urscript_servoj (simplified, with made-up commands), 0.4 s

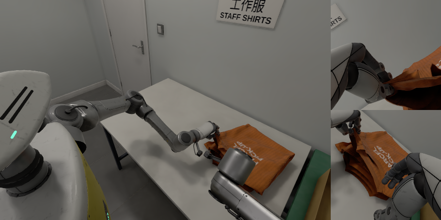R joints 80 58 -90 132 40 -67 89, 581 -97 193, 0 0 -100, 97 26 0, 54, tips 13 16 134, 24 86 136, 6 86 135, -11 86 131. L joints 56 44 -89 98 -27 -71 114, 737 124 126, 71 1 -71, -71 -1 -71, 0, tips 17 -43 134, 26 -54 136, 7 -52 136, -11 -51 131. Torso joints 741. Base. Camera 193 -257 792, 39 67 -63, 86 -51 -2
right: servoj([1.4008, 1.0195, -1.5783, 2.2964, 0.7038, -1.1745, 1.5590])
right: rq_move(123)
right: set_thumb([0.013, 0.016, 0.134])
right: set_index([0.024, 0.086, 0.136])
right: set_middle([0.006, 0.086, 0.135])
right: set_ring([-0.011, 0.086, 0.131])
left: servoj([0.9815, 0.7682, -1.5458, 1.7078, -0.4738, -1.2320, 1.9980])
left: rq_move(255)
left: set_thumb([0.017, -0.043, 0.134])
left: set_index([0.026, -0.054, 0.136])
left: set_middle([0.007, -0.052, 0.136])
left: set_ring([-0.011, -0.051, 0.131])
set_torso([0.741])
set_base([0.000, 0.000, 0.0000])

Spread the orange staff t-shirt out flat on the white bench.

right: rq_move(124)
left: servoj([1.0251, 0.7926, -1.5407, 1.7467, -0.3848, -1.2227, 1.9604])
left: set_thumb([0.022, -0.083, 0.112])
left: set_index([0.018, -0.029, 0.123])
left: set_middle([0.005, -0.039, 0.128])
left: set_ring([-0.011, -0.052, 0.131])
